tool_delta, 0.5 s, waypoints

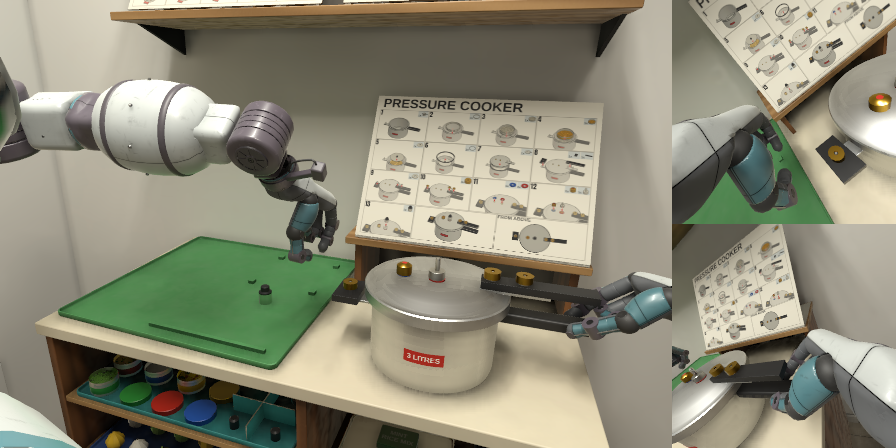R 365 348 588, -77 57 28, 33 -1 94, 11, tips 26 35 154, 25 79 154, 9 55 78. L -36 319 760, 0 100 -1, -47 -1 -88, 20, tips 24 -30 133, 25 -87 135, 9 -55 93. Base. Camera 455, 0 32 95, 100 -1 0

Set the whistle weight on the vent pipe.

R501500500500500500489t506530489i504471488m500500500 L407495570500500495499t500500500i500500500m500500500 B500500500
